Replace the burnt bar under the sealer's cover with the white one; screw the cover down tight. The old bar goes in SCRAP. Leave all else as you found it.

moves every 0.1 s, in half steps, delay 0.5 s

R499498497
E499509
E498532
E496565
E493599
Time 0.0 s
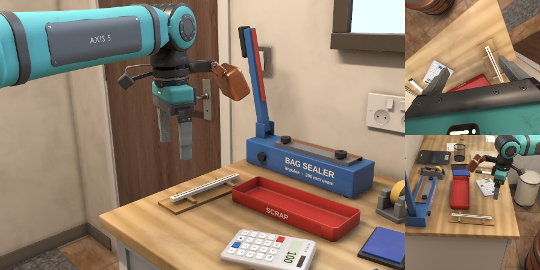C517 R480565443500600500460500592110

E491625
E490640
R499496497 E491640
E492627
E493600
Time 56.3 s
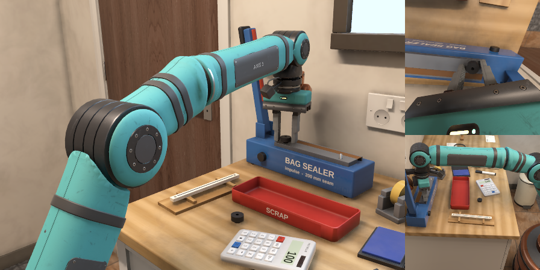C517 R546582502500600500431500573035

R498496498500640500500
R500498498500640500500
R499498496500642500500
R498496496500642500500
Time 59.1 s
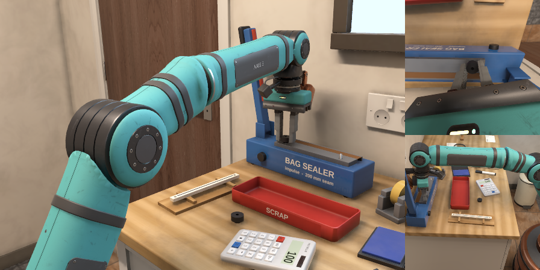C517 R546582502500600500406500535025

hold
R499496496500544498510
R499496496500586498500
R499496496500620500500
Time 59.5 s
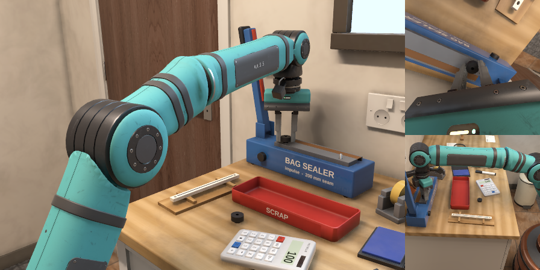C517 R546582502500600500402500519025

R499498498500634500500
R499498498500638500500
R499498498500640500500
R498496499500640500500
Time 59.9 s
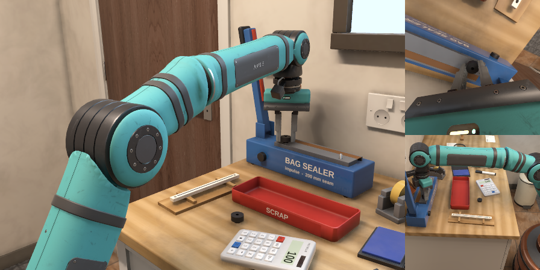C517 R546582502500600500406500535035

R499496497500640500500
R499496498500640500500
R498498496500640500500
R498496496500640500500
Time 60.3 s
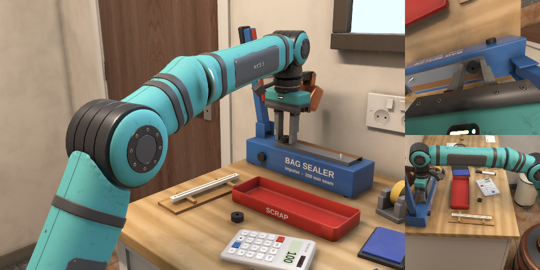C517 R546582502500600500455500589035

R499496498500640500500
R499496498500642500500
R499496498500642500500
R500498497500640500500
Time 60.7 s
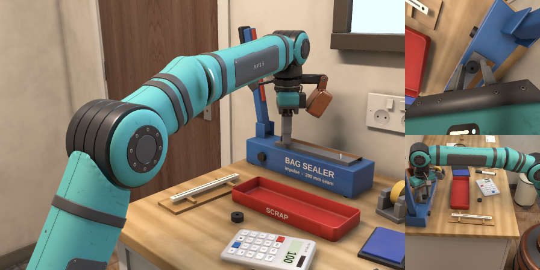C517 R546582502500600500538500592035

R499496497500626500465
R499496497500554500500
R498496498500472500500
R498496498500406500500
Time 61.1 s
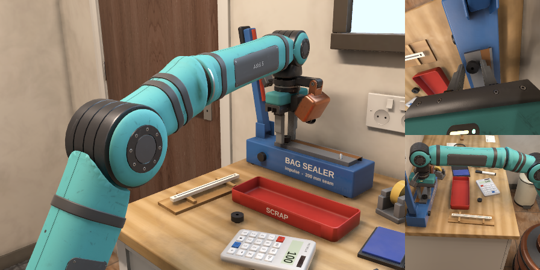C517 R546582502500600500588500548035

R498496498500376500500
R499496498500364500500
R499496497500362500500
R499496497500360500500
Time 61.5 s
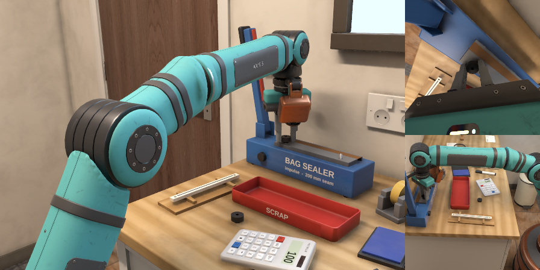C517 R546582502500600500600500509025

R500496497500360500500
R499496498500360500500
R498496496500360500500
R499496496500360500500
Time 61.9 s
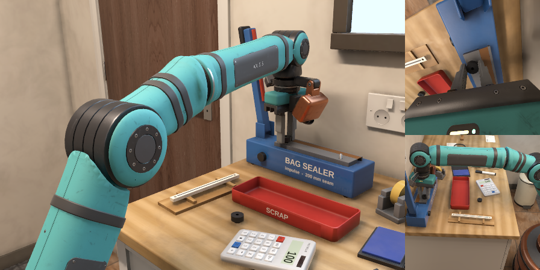C517 R546582502500600500571500571025

R498496498500358498500
R498496498500358498500
R499496497501360498500
R499496497500360500500
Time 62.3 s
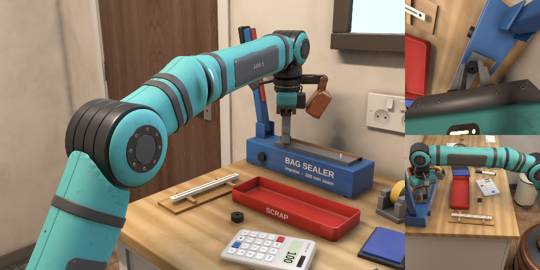C517 R546582502500600500502500600025

R500496497500366500500
R498496497500402500500
R498496496500444500500
hold
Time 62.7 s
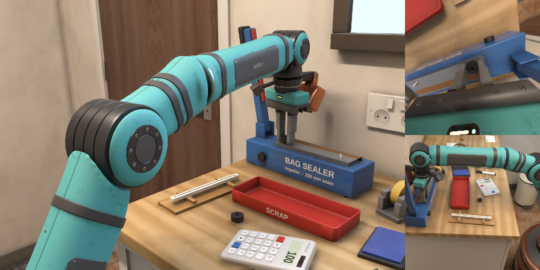C517 R546582502500600500425500566025

hold
hold
hold
R499496496500542500510
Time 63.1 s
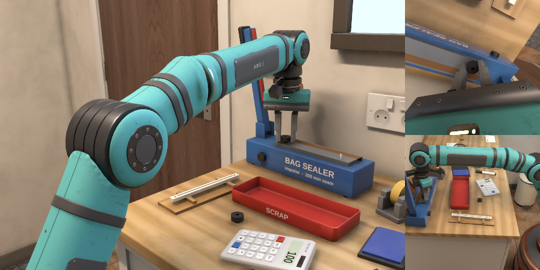C517 R546582502500600500402500522025

R499496496500584500500
R499496496500620500500
R499498498500634500500
R499498498500638500500
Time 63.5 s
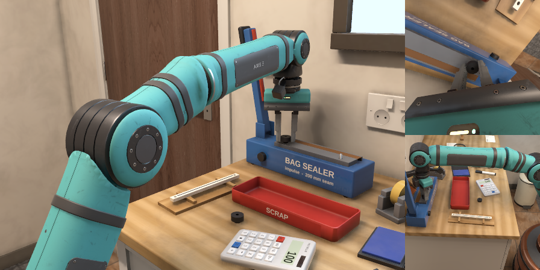C517 R546582502500600500402500520025

R499498498500640500500
R498496499500640500500
R499496497500640500500
R499496498500640500500
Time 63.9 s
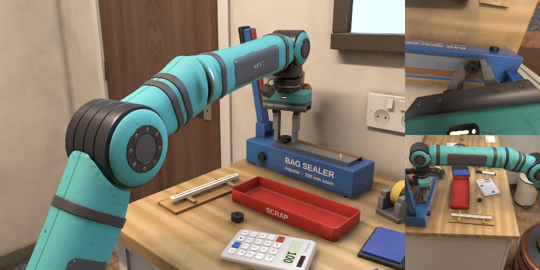C517 R546582502500600500425500566035

R498496498500640500500
R498496498500640500500
R499496498500640500500
R498496496500640500500
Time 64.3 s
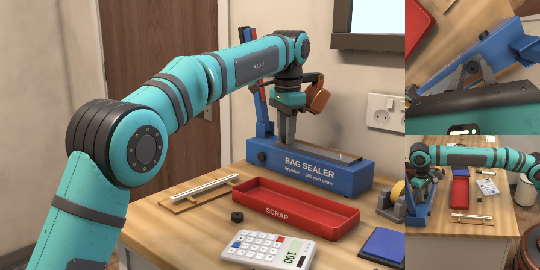C517 R546582502500600500501500600035

R499496496500640500500
R498496496500640500500
R499496497500628500465
R499498497500556500500
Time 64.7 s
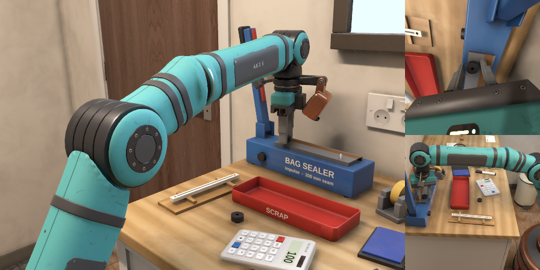C517 R546582502500600501563500578035

R500498498500472500500
R500498498500406500500
R498496498500376500500
R499496498500364500500
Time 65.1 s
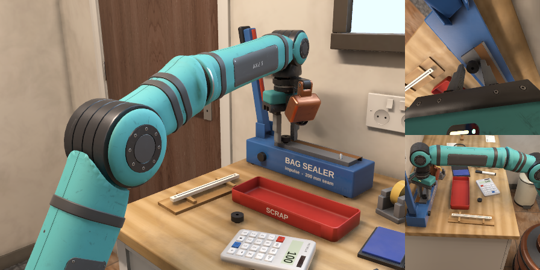C517 R546582502501600500599499513035

R499496497500362500500
R499496497500360500500
R499496499500360500500
R499496498500360500500
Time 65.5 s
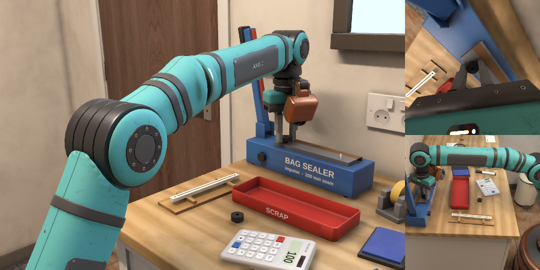C517 R546582502500600500592500540025

R498496496500360500500
R499496496500360500500
R498496496500358500500
R498496498500358500500
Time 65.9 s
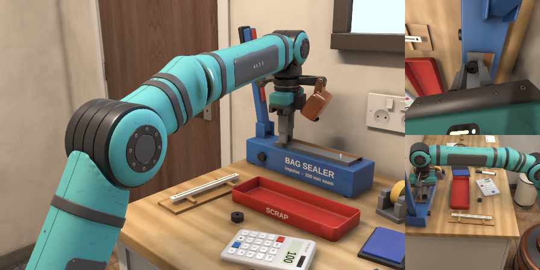C517 R546582502500600500530500595025

R499496497500360500500
R499496497500360500500
R498496496500366497500
R498496497499402498500
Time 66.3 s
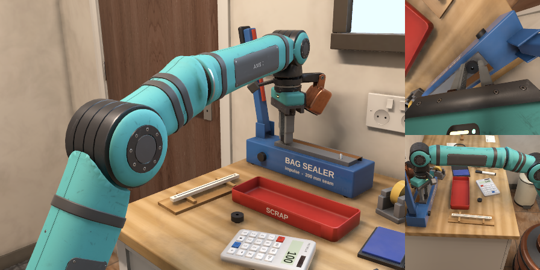C517 R546582502500600500464500593025

R498496496499444498500
hold
R499496496500492500500
hold
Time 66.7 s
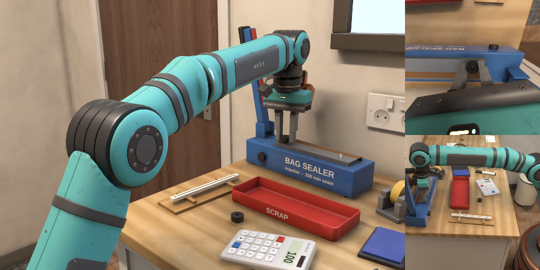C517 R546582502500600500406500535025

hold
hold
R499496496500542500510
R499496496500586500500
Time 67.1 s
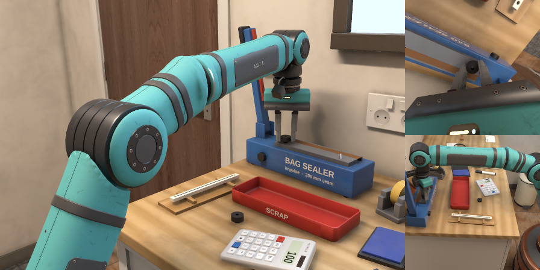C517 R546582502500600500402500519025

R500496498500620500500
R499498498500634500500
R499498498500638500500
R497498497500640500500
R497496498500640500500
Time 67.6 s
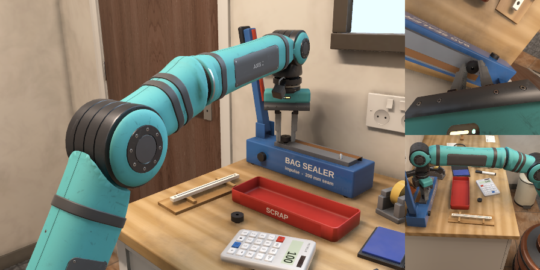C517 R546581502500600500404500528035

R499496497500640500500
R499496498500640500500
R500496498500640500500
R498496498500640500500
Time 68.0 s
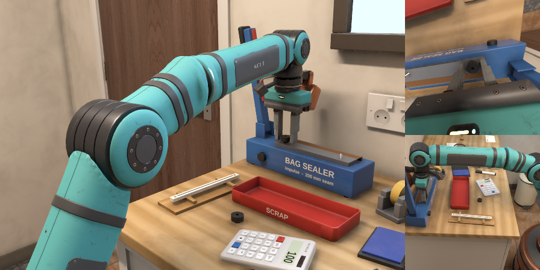C517 R546582502500600500455500589035

R499496498500640500500
R499498498500642500500
R500498497500642500500
R498498496500640500500
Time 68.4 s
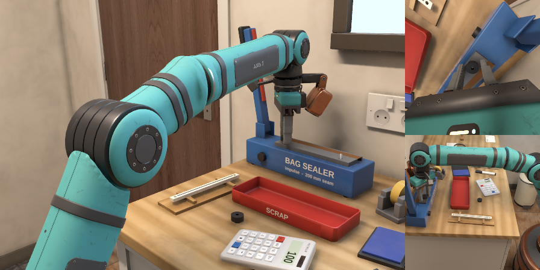C517 R546582502500600500520500598035

R497496496500626500465
R499496497500554500500
R498496498500472500500
R498496498500406500500
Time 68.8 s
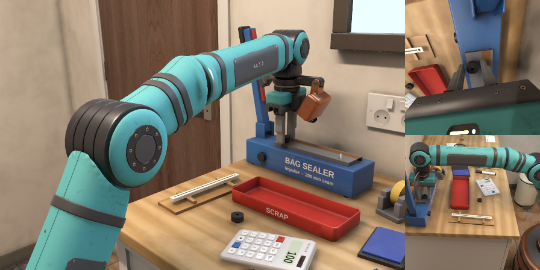C517 R546582502500600500583500556035

R498496498500376500500
R499496498500364500500
R499496497500362500500
R499496497500360500500
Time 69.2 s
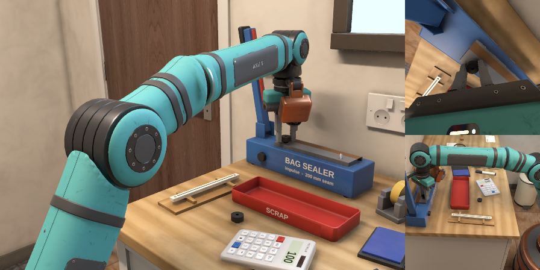C517 R546582502500600500600500509025

R500496497500360500500
R499496498500360500500
R499496498500360500500
R500496498500360500500
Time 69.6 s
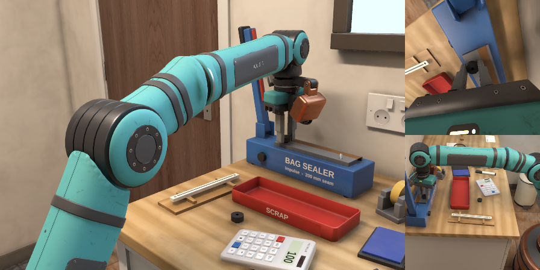C517 R546582502500600500577500564024

R500496498500358500500
R498496498500358498500
R499496497501360498500
R499496497501360498500
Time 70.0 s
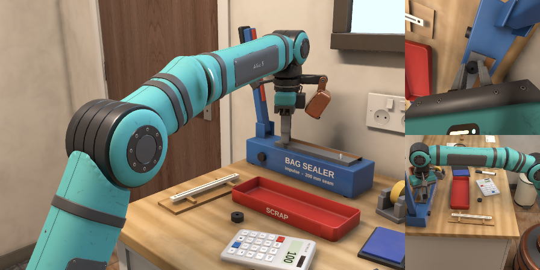C517 R546582502500600500502500600024

R500496497500366500500
R499496498500402500500
R499496498500444500500
hold
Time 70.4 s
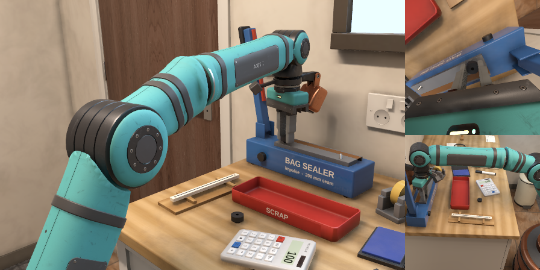C517 R546582502500600500439500579024

hold
hold
hold
R500496498502542500511
